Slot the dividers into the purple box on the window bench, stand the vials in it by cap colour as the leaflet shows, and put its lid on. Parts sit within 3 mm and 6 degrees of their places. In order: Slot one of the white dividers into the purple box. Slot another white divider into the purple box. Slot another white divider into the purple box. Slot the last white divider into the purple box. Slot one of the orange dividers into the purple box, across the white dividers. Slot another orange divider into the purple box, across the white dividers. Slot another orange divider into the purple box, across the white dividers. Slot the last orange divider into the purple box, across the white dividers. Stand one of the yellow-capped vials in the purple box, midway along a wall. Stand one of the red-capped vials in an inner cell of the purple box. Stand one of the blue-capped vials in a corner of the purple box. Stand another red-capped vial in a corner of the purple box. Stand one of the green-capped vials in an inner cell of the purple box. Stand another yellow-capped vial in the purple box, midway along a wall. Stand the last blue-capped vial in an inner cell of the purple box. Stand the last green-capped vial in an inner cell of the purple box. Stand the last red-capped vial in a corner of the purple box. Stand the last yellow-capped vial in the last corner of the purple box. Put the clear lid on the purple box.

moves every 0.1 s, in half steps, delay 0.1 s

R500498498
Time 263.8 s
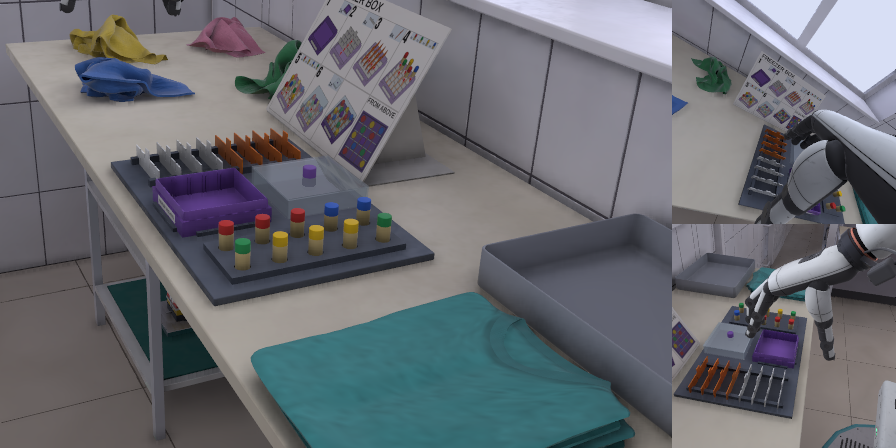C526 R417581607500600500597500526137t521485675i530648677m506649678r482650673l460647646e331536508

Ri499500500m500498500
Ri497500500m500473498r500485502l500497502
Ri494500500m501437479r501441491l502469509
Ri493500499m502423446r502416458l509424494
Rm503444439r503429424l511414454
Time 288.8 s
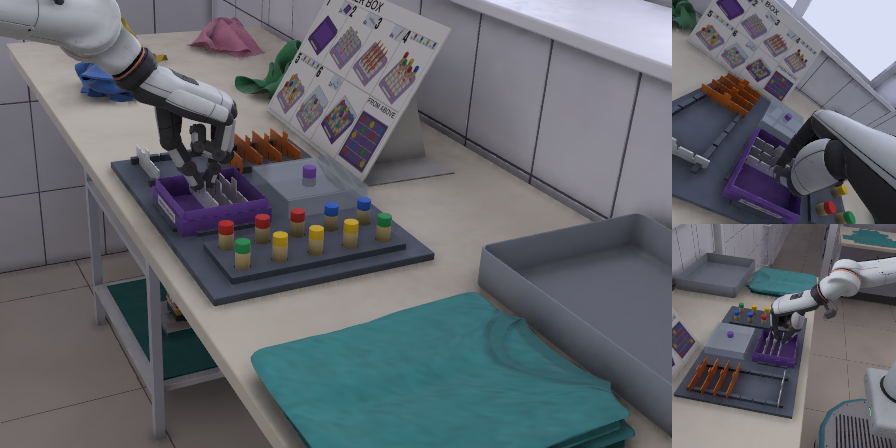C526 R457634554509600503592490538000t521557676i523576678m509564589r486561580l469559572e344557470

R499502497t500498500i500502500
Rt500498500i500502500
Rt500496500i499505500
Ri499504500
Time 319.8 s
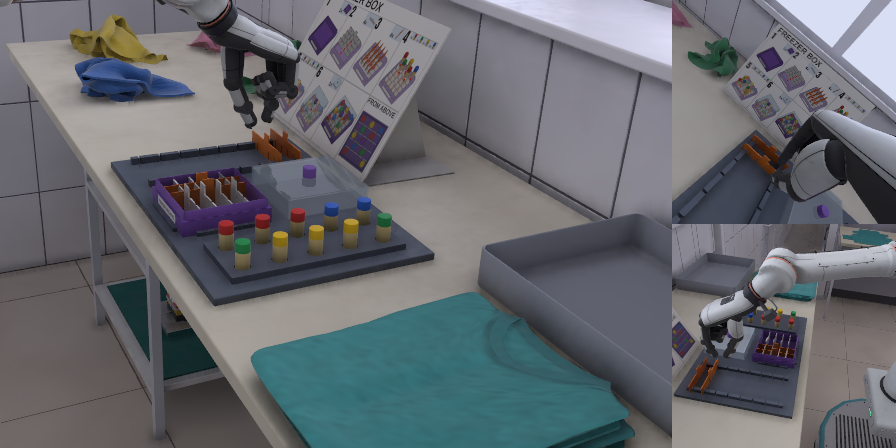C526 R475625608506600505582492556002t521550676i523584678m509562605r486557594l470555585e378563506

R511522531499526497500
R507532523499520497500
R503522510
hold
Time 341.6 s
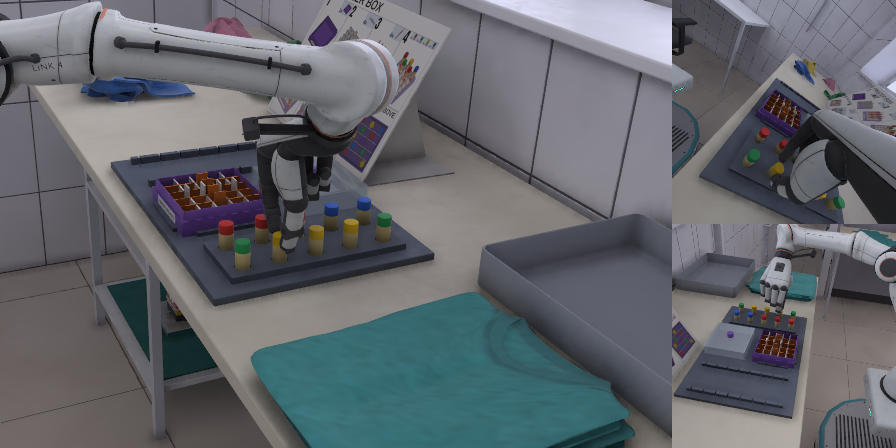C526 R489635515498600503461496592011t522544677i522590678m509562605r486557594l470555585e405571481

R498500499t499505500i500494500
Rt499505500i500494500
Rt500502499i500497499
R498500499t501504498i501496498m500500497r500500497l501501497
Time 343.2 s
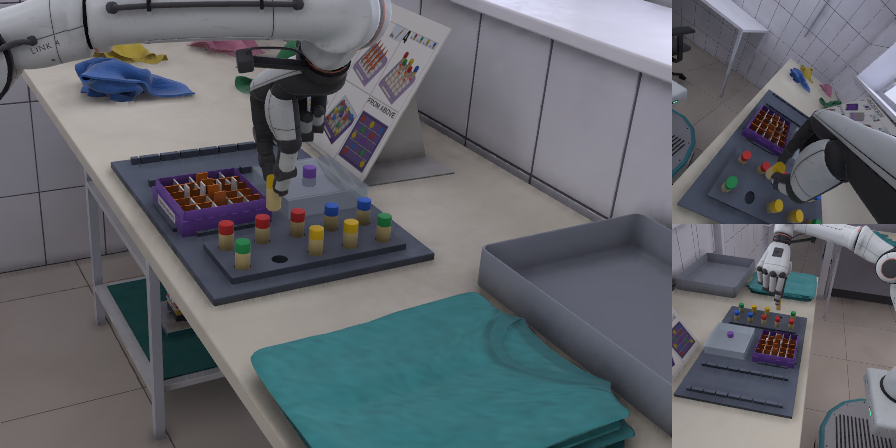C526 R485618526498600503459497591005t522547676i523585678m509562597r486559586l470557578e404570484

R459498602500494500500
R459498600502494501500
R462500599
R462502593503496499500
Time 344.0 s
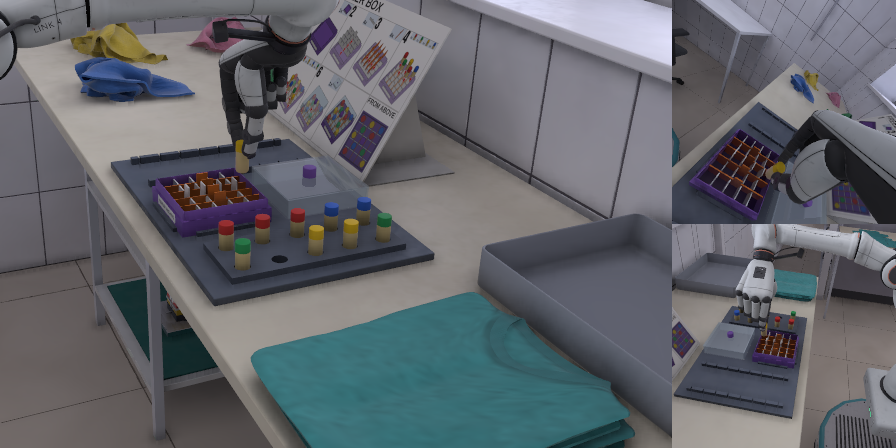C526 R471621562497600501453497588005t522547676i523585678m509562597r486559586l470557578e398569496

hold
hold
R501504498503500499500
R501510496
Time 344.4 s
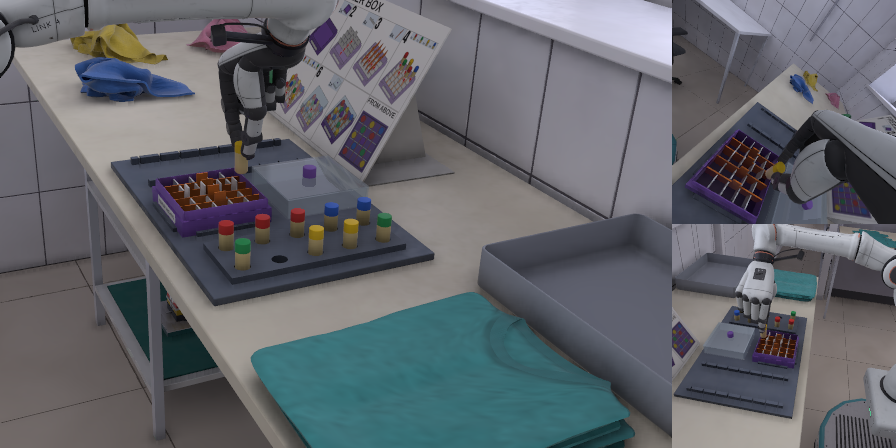C526 R471622563498600503453496588005t522547676i523585678m509562597r486559586l470557578e398568496

R501516496
R499520497
R498522499
R498522499
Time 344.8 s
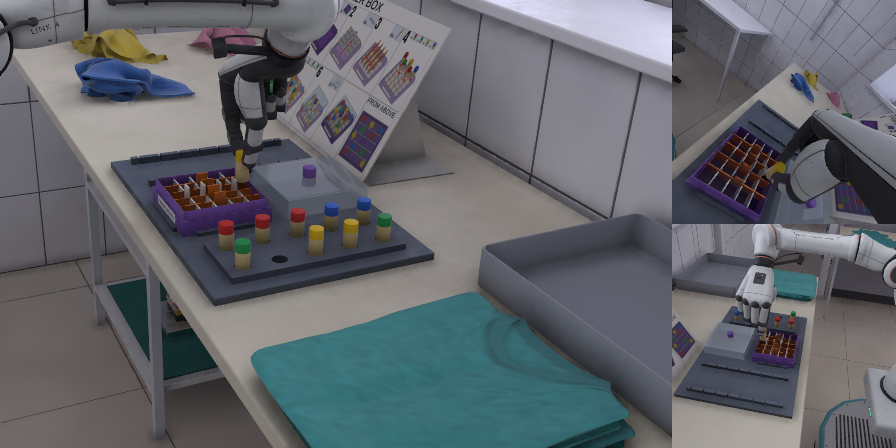C526 R472626562498600503453496588005t522547676i523585678m509562597r486559586l470557578e397568496

R499526497
R499528497
R499526497
R498520499t501503499i500498499
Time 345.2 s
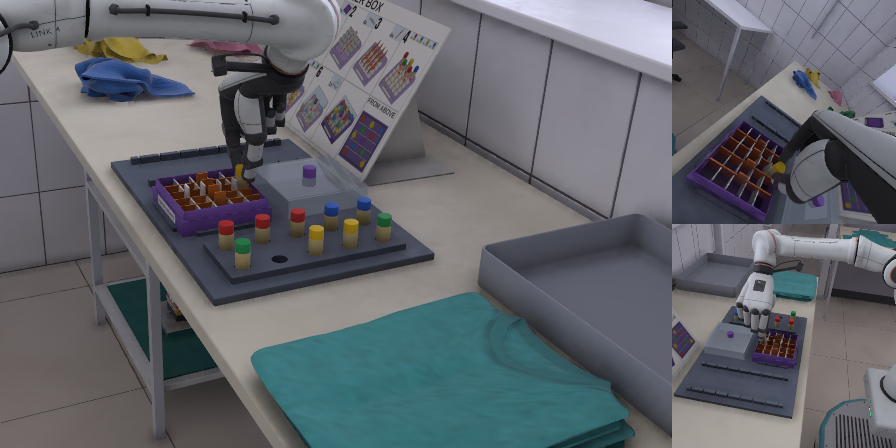C526 R472631562498600503453496588005t522547676i523585678m509562597r486559586l470557578e397568496

R498514499t500501500i500499500
R499508497t500499500i500501500
R499504497t500498500i500501500
Rt500498500i500502500
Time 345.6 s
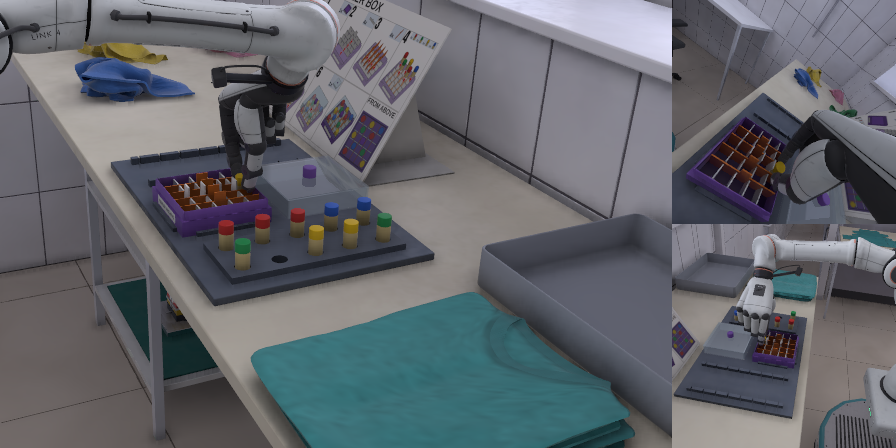C526 R472635562498600503453496588007t522546677i523586678m509562597r486559586l470557578e397568496

Rt500497500i500503500
hold
Ri499503500m500500503r500500503l500500502
R499494497t500498500i499503500r500498504l500499502
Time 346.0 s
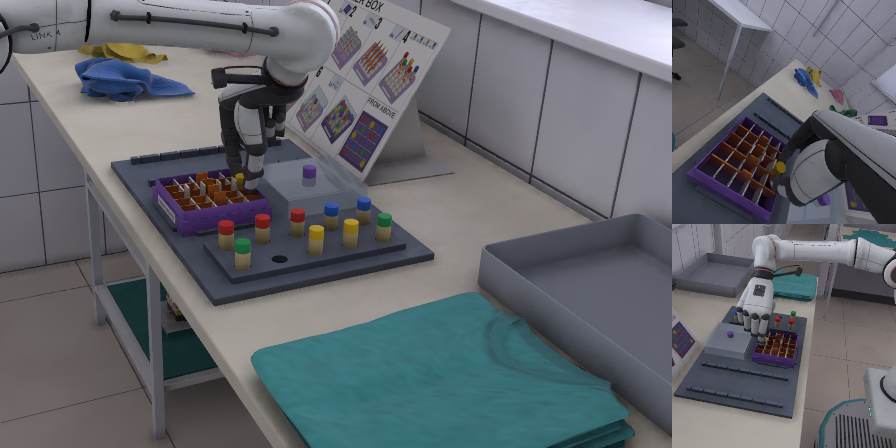C526 R472635562498600503453496588011t521543677i523589678m509562598r486559586l470557578e397568496

R499476497t500493500i499508500m500500503r500498505l500499502
R498458493t500491500i499509500m500500503r500499504l500500502
R497452472m500500503r500500503l500500502
R497456446500502500500m500500503r500500502l500500502
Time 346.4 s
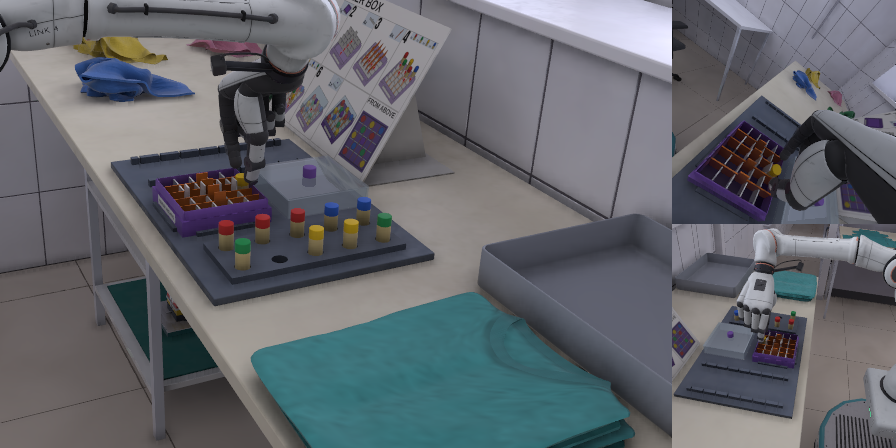C526 R472628560498600503453496588024t521535677i522598678m509562602r486557592l469556582e396567495

R497472423500504500500m499500503r500500502l500500502
R495488410500506500500l501500502
R494498405499506502500
R495500403499506502500l501499501
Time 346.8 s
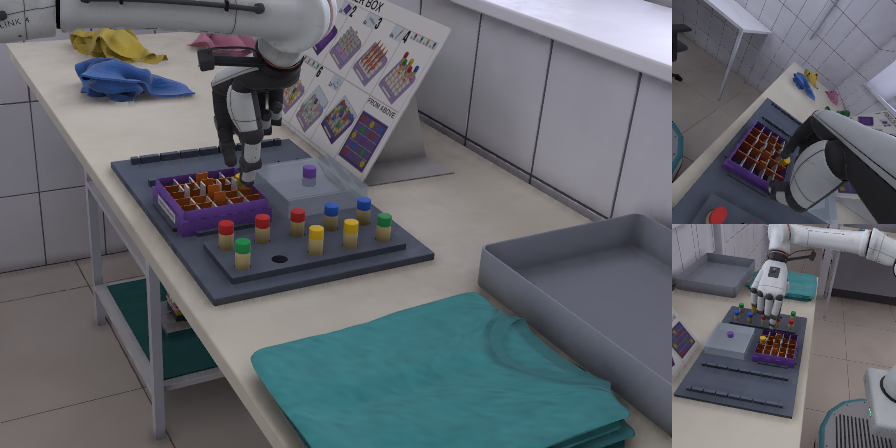C526 R471624542499600504456496590026t521534676i521600678m509562605r486557594l470556584e390563488

R494504405497506501500
R494508411497506501500
R495520435
R497532459497502503500
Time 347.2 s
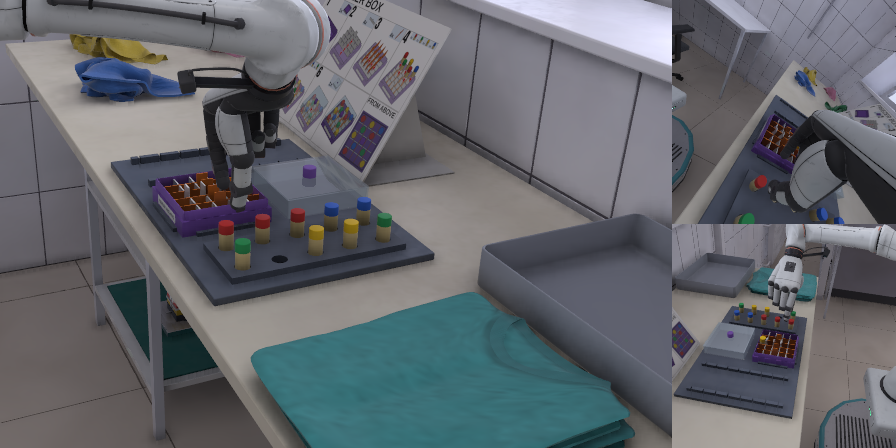C526 R470626524499600505460495592026t521534676i521600678m508562605r486557594l470555584e386561483

R498524482
hold
hold
hold
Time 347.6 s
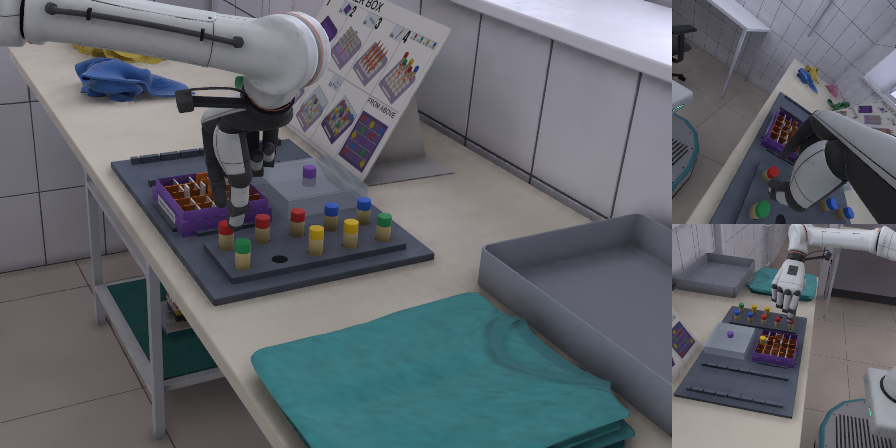C526 R470630522498600504461496592026t521534676i521600678m508562605r486557594l470555584e387561482

R498510499t500503500i500497500
R498520499t500505500i500495500
R498522499i500495500
R498516499t500504500i500494500
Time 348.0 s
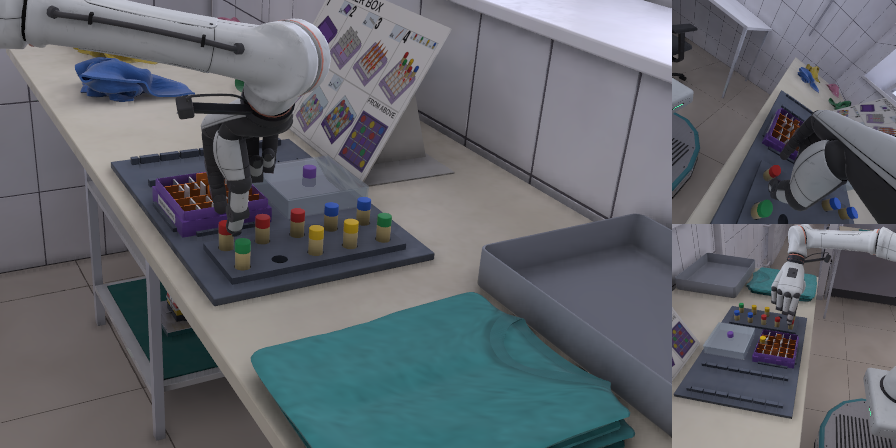C526 R470633522498600503461496592020t521538676i522596678m508562605r486557594l470555584e387561482

R498512499t500504500i500494500
R499508497i500494500
R499504497t500504500i500494500
R498502499t500504500i500494500
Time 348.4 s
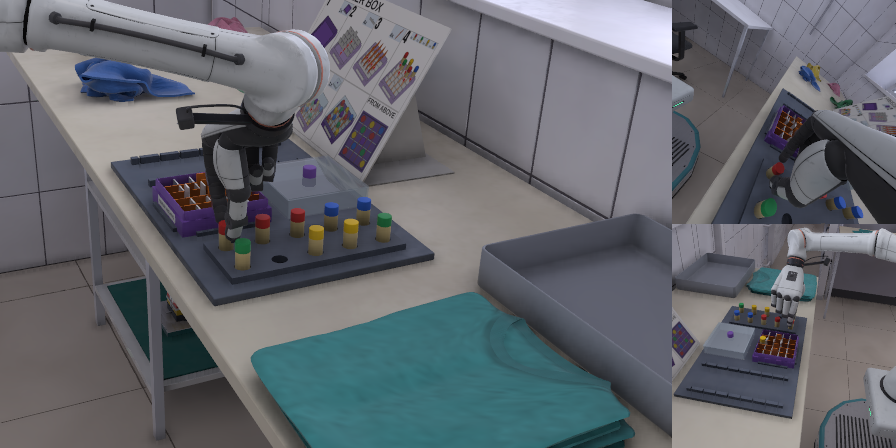C526 R470635522498600503461496592012t522542677i522589679m508562605r486557594l470555584e387562482

Ri500494500
Rt499504500i500493500
Rt500504500i501493500
Rt500502500i500496499r500500499
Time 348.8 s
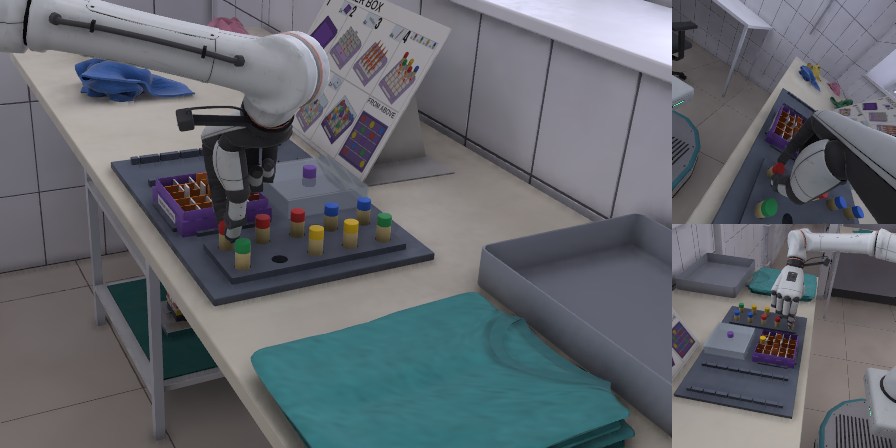C526 R470635522498600503461496592007t521545677i522584679m508562605r486557594l470555584e387562482

Rt501503499i501496498m500500497r500501497l500501498
Rm501500495r500500496l500500496
R498496499r500500496l501500496
R498480499m500500495r500500496l501501497
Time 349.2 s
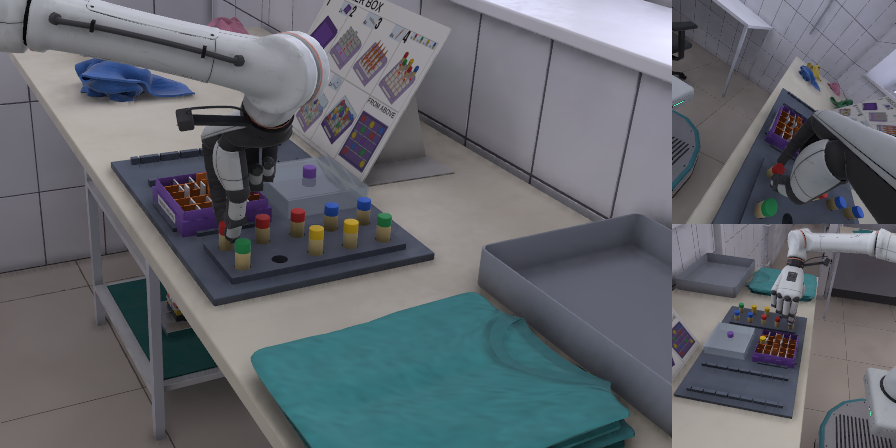C526 R470635522498600503461496592007t522544677i523583678m509562602r486557591l470556582e387562482

R498462499
R498442499m500500497r499501497l500501498
R499430504
R497432527500496500500
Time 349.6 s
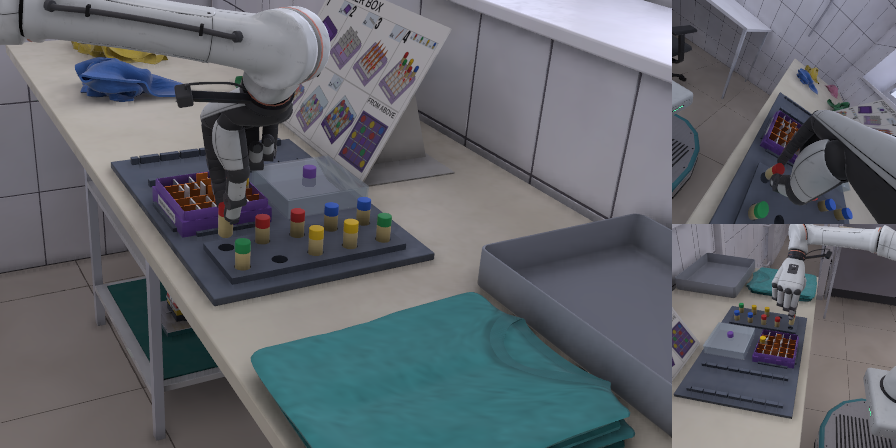C526 R470624522498600504461496592007t522545677i523583678m509562598r486557587l470557578e386561482

R496450554
R496474581497494501500
R496492592498492499500
R495502595500492500500
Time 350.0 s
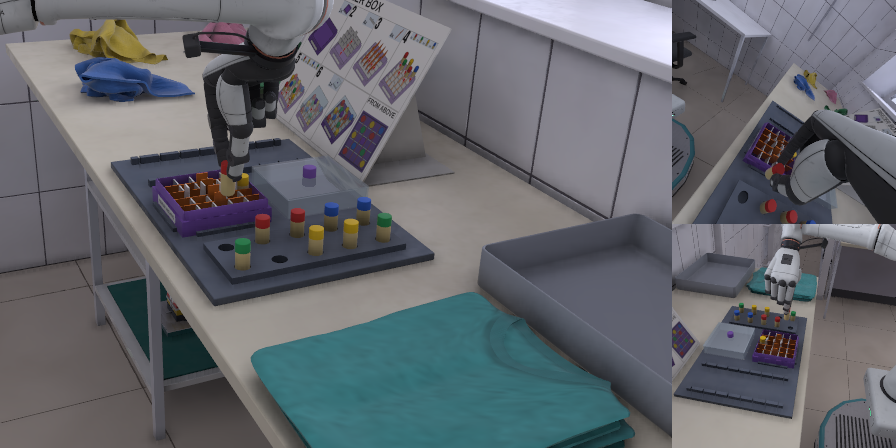C526 R469617535498600502457497590007t522545677i523583678m509562597r486557587l470557578e388562485

R495504589503494499500
R495514570503494499500
R497522546
R499518521
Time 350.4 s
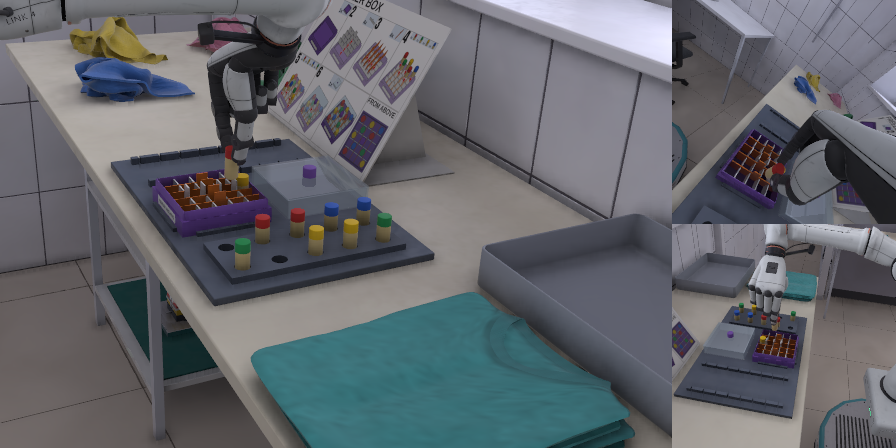C526 R469619552497600501453498588007t522545677i523583678m509562597r486557587l470557578e393565492

R498506506
hold
hold
R497506501497500497500
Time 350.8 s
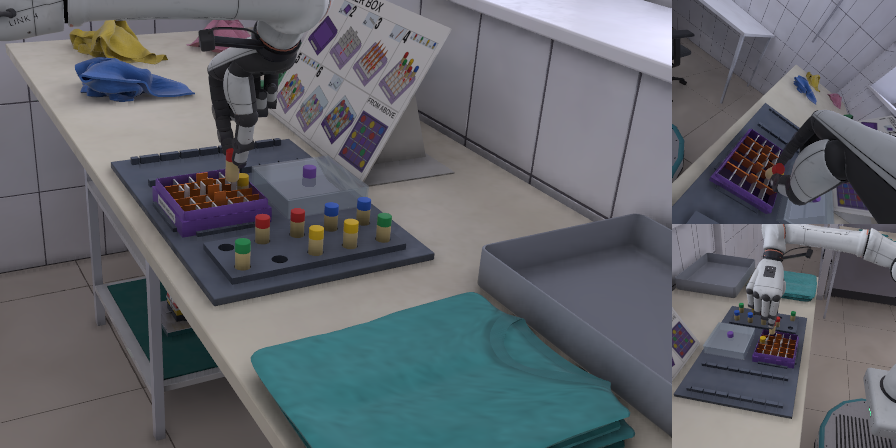C526 R469621554498600502453497588007t522545677i523583678m509562597r486557587l470557578e393565492

R496512505492500493500
R495516502494500494500
R496516499
R499520497
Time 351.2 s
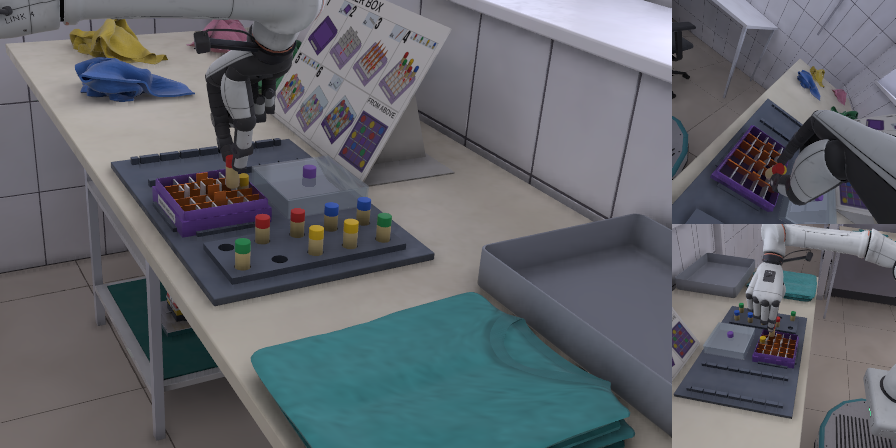C526 R469625554501600498453502588007t522545677i523583678m509562597r486557587l470557578e391564493

R498522499
R498526499
R498528499
R499524497
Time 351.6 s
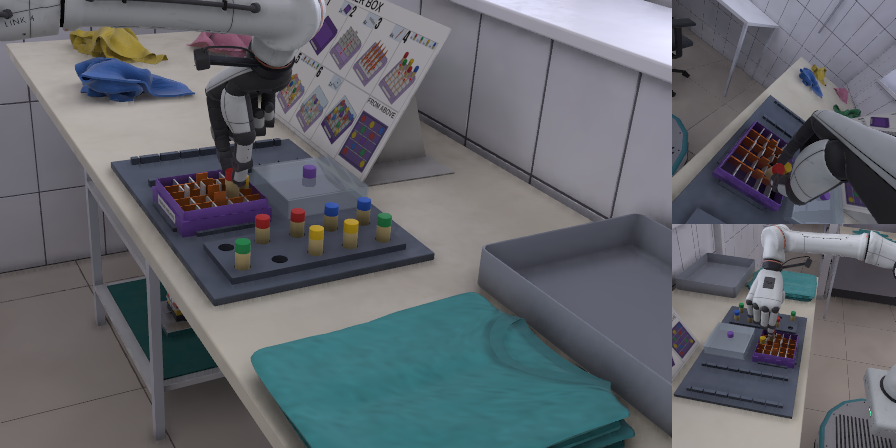C526 R469630555501600498453502588007t522545677i523583678m509562597r486557587l470557578e391564493

R499520497i500498499
R499514497t500501500i500499500
R498510499t500499500i500501500
Rt500498500i500501500
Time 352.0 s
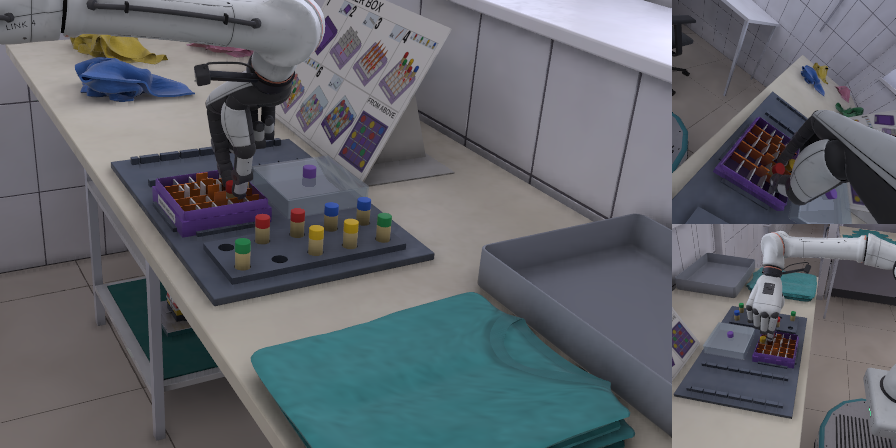C526 R469635554501600498453502588008t522544677i523584679m509562597r486557587l470557578e392565493

Rt500498500i500502500
Rt500497500i499503500
R499498497t500496500i499504500
Rt500499500i499506500m500500503r500500503l500500502
Rt500501500m500499505
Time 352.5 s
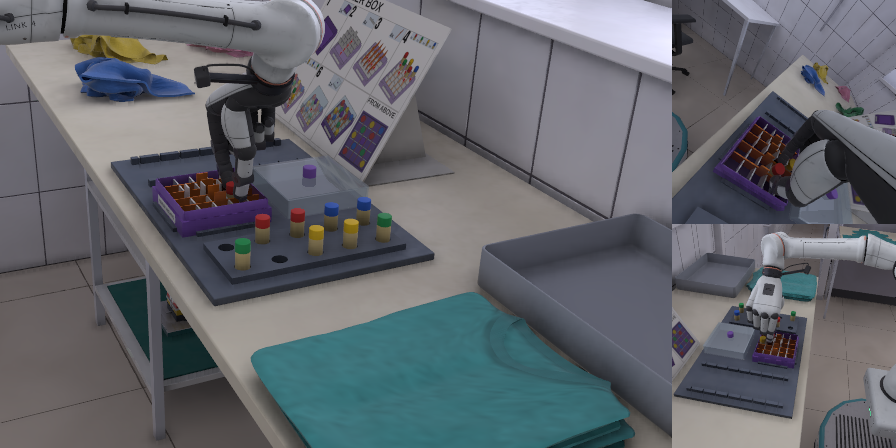C526 R469635555501600498453502588012t521541677i522586678m509562597r486557587l470557578e392565493

Rt500502500m500499505r500500506l500500502
Rm499500503r500500503l500500502
R498494499t500499500i500502500m499500503r500500503l500500502
R499476497t500493500i500507500r500500502l500500502
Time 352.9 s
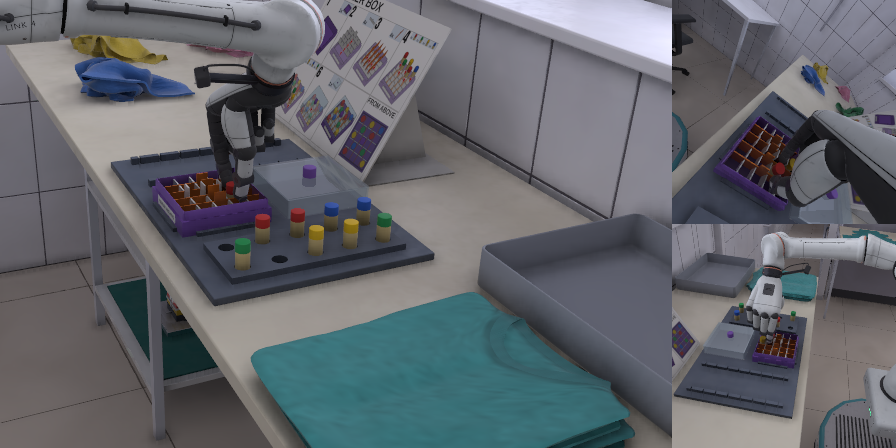C526 R469635554501600498453502588014t522541677i522591678m509562603r486557592l469557581e392565493

R501456496500502500500t500492500i500508500m500500502l501500502
R516450491500512500500i499506500
R532458486500524500500l501499501
R544476483502532501500
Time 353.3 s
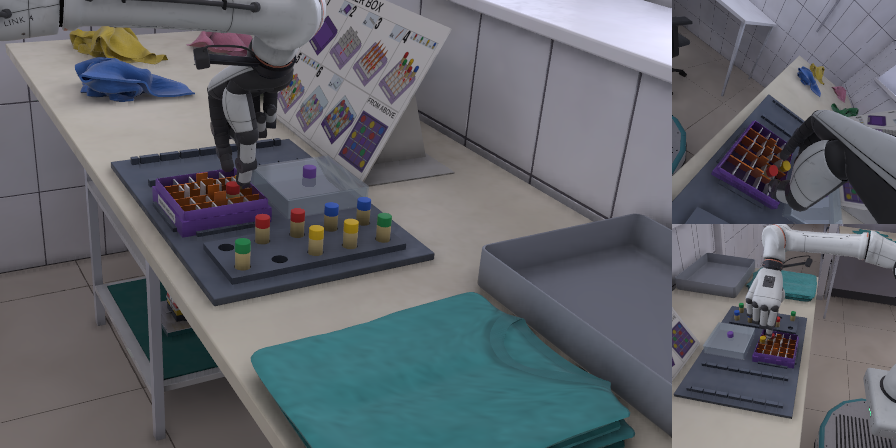C526 R470627554501600498456502590025t521534677i522598678m509562605r486557594l469557583e392564493

R546490482503534499500l500499501
R547498480503536499500
R545500479503536499500
R547500480503534499500
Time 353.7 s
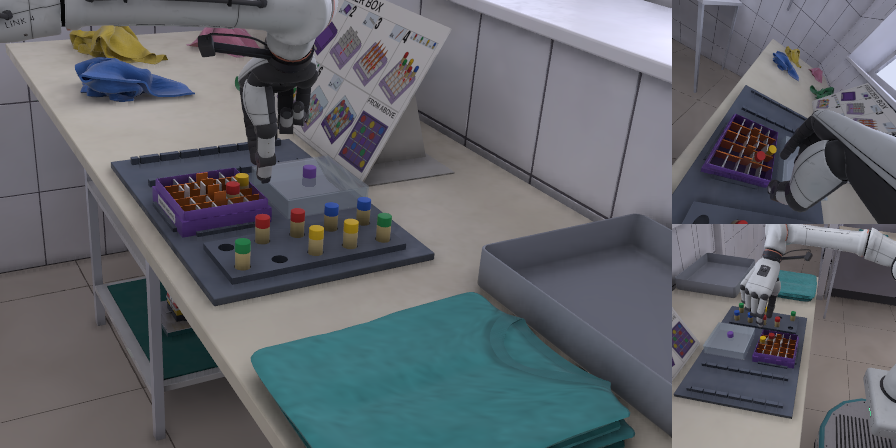C526 R481624550500600499483501599025t521534677i522598678m509562605r486557594l469556584e393565490

R547500480503534497500
R547500480503536497500
R546498482503536497500
R546498482503536497500
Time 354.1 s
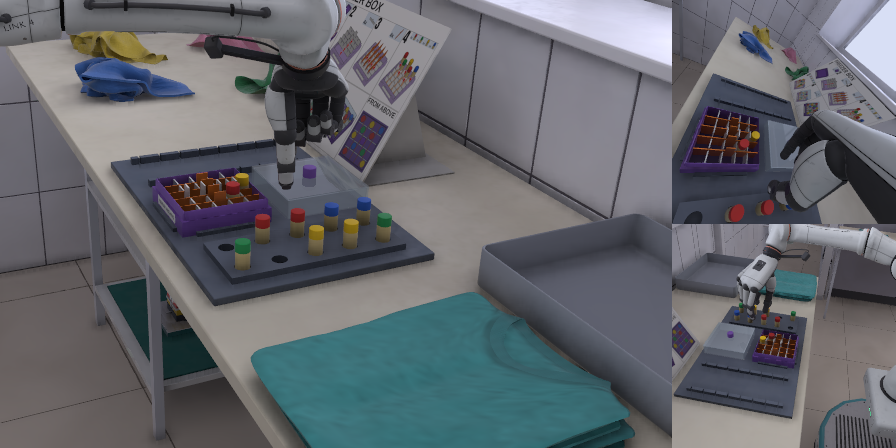C526 R492624546500600501509499600025t521533677i522598678m509562605r486557594l469556584e394565488

R546500482503536497500
R544504481503534499500
R543510481501532498500
R534524486501526496500
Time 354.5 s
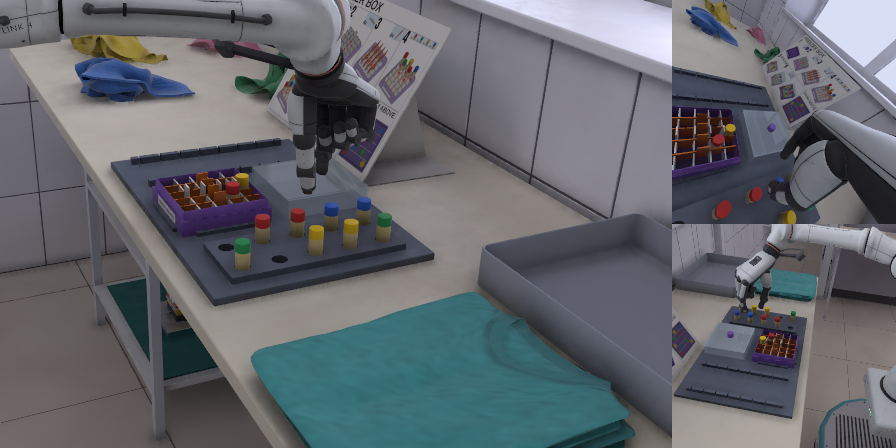C526 R501624543500600503532498595025t521533677i522598678m509562605r486557594l469556584e394565487

R522532491501518496500
R510524495
hold
hold
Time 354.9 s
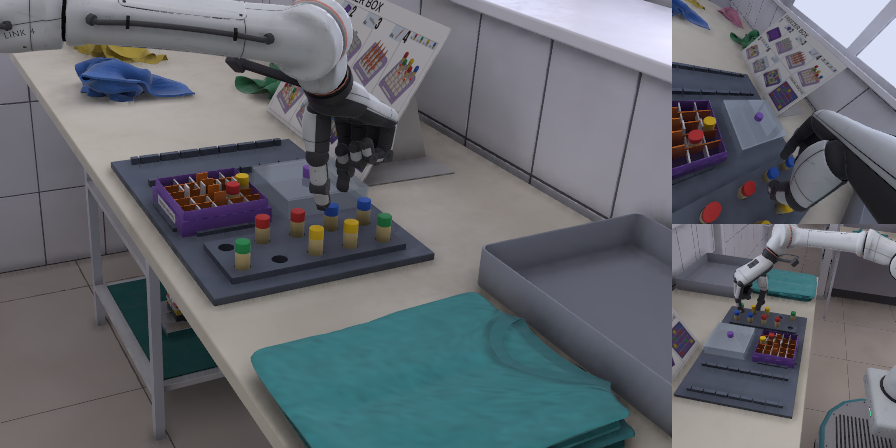C526 R506630541501600503545497589025t521533677i522598678m509562605r486557594l469556584e394565487

R498498499
R498500499t500504500i500496500
R499510497t500506500i500494500
R497518497500502500500t500506500i500494500
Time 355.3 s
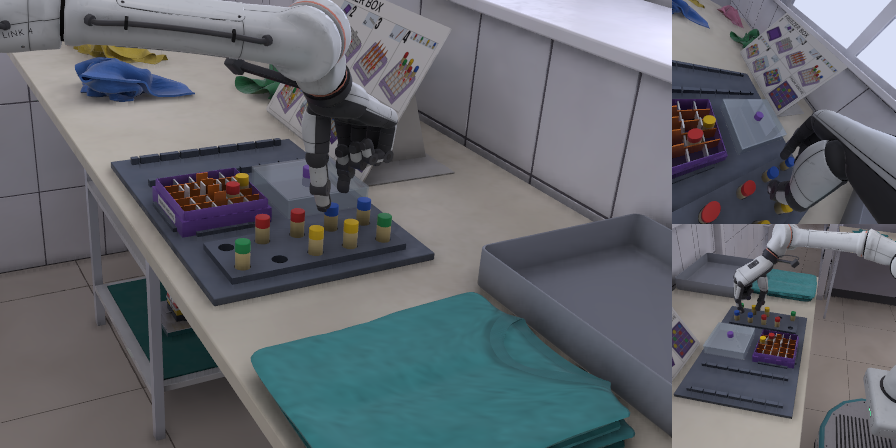C526 R506630541501600503544497590025t521534677i522598678m509562605r486557594l469556584e394565487

R499520497t500505500i500494500
R498514499t500505500i500494500
R498512499t500505500i500493500
R498508499t500505500i501493500
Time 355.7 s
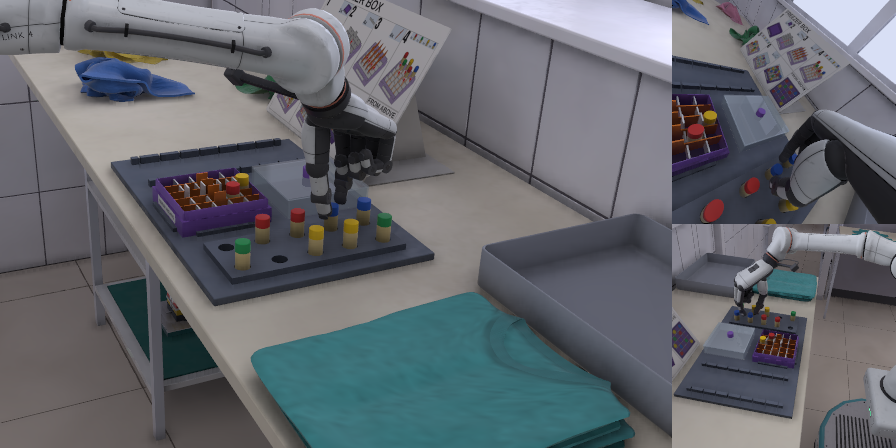C526 R506634541501600503545497589013t522541677i522590679m509561605r486557594l469556584e394565487

R498504499t500505500i501493500
R498502499t500505500i501493500
Rt500503499i500496499l501500500
Rt500504499i500495498m500500496r500500496l501500497
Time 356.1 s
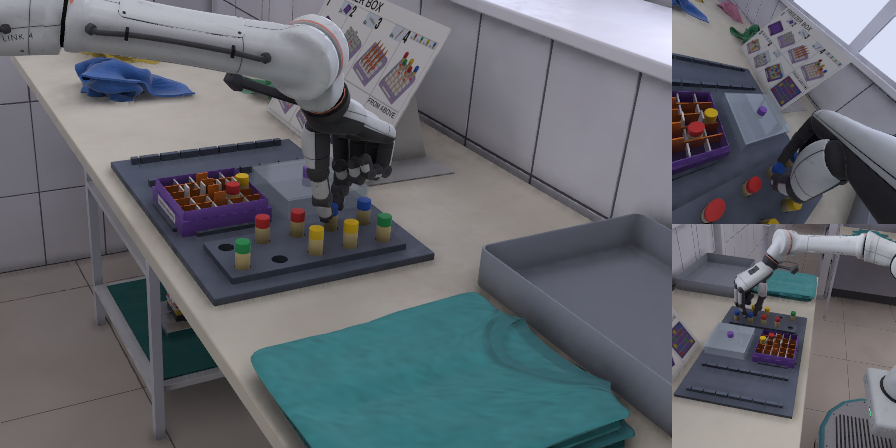C526 R506635541501600503545497589006t522546677i523584679m509562605r486557594l469556584e394565487

Rt500504498
Rm500500495r500500496l501500496
Rm500500496r500501496l500501497
hold
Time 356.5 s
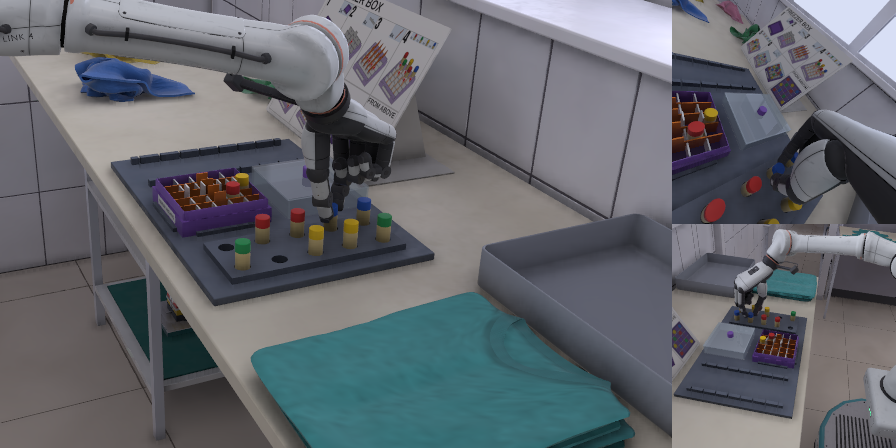C526 R506635541501600503545497589006t521545677i522583679m509562601r486557590l470556581e394565487

R498496499t500504499m500500497r500501497l500501498
R498478499
R498456499
R496432499
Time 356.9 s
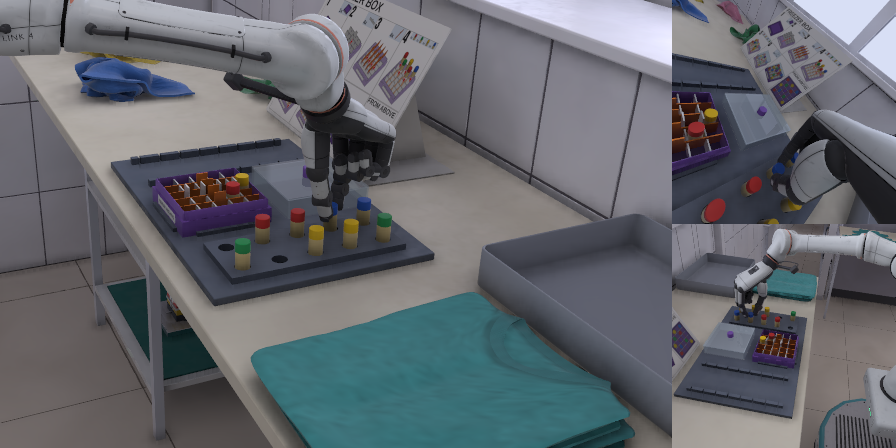C526 R506634541501600503545497589006t521545677i522583679m509562598r486558587l469557578e394565487

R491422501500504500500
R472434507500516500500
R452456515500528500500
R440478520500534500500
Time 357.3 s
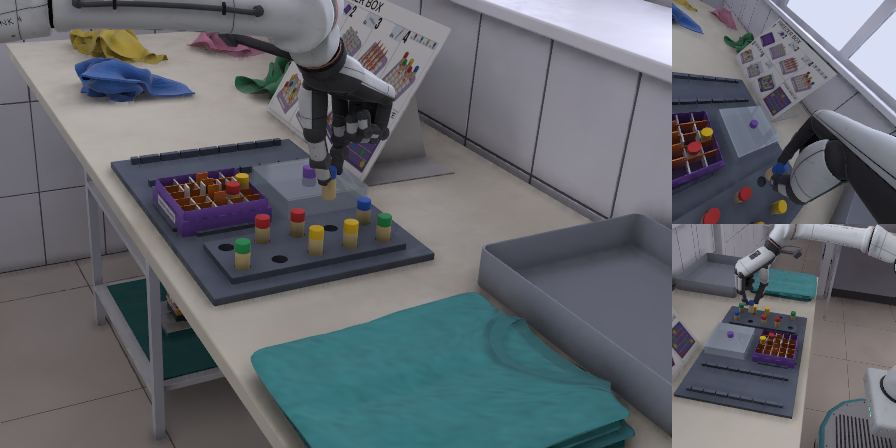C526 R502619542502600503552496585006t521545677i522583679m509562597r486558586l469557578e385561487

R438492519500536500500
R438500519500534500500
R439500519498534499500
R440500520498536499500
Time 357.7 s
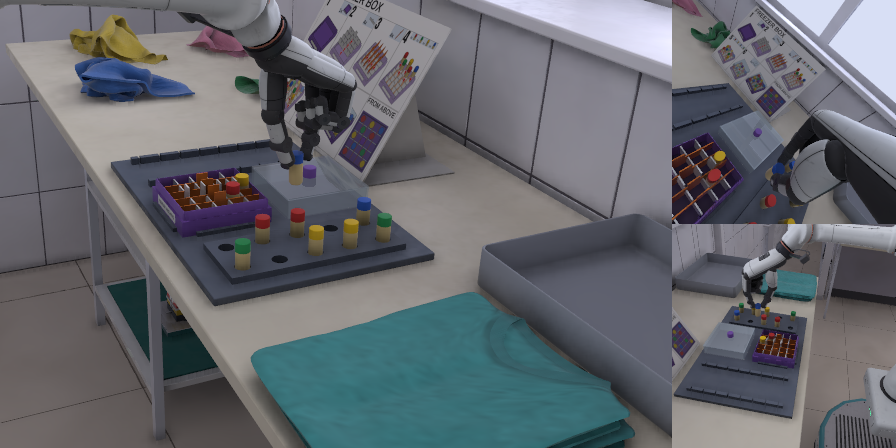C526 R491617546502600503571496570006t521545677i522583679m509562597r486558586l469557578e372557485

R443502519500534500500
R453512514500526500500
R464522511500518500500
R483516507500510500500
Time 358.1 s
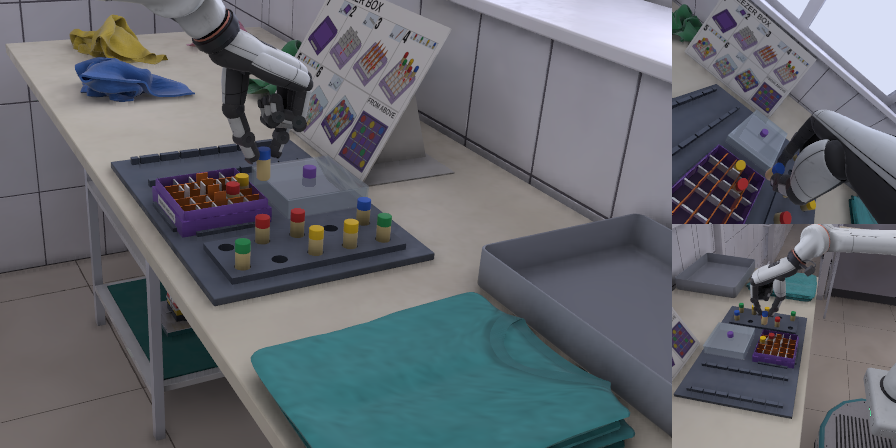C526 R480619550503600503586496551006t521545677i522583679m509562597r486558586l469557578e359556481

R496504501
hold
hold
R501504498499498502500
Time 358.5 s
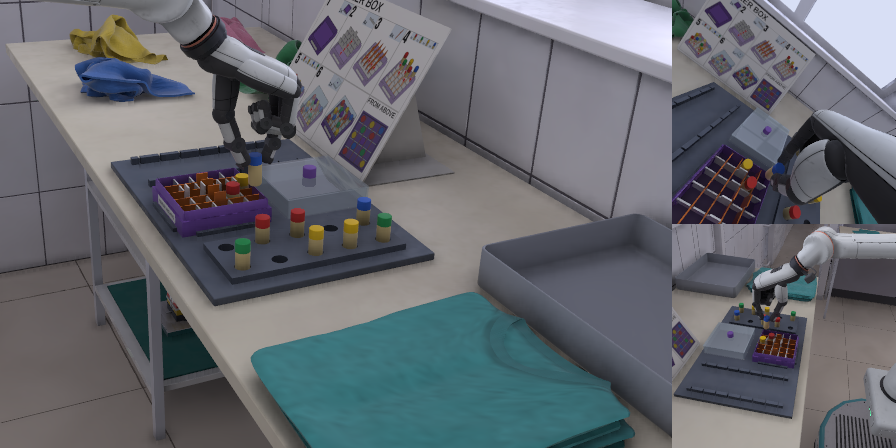C526 R478621551504600503588496547006t521545677i522583679m509562597r486558586l469557578e357555481

R501510498499500504500
R501516498
R501520498
R499522497
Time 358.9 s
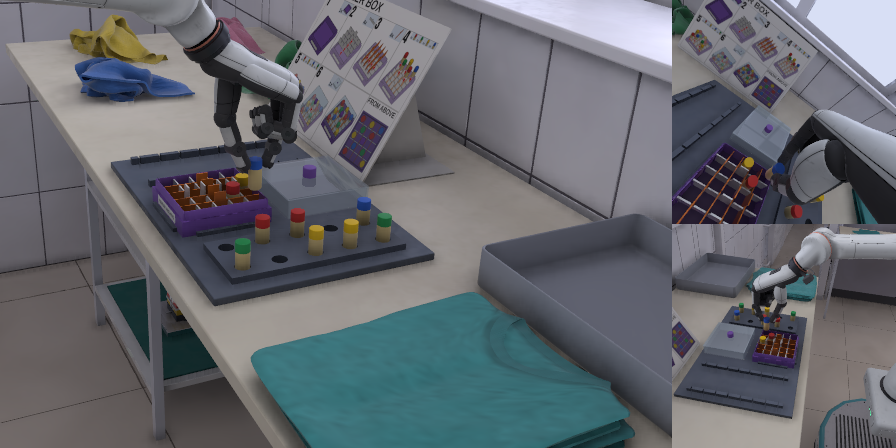C526 R478624551502600502588498547006t521545677i522583679m509562597r486558586l469557578e358556481

R499524497
R498526499
R498528499
R498526499
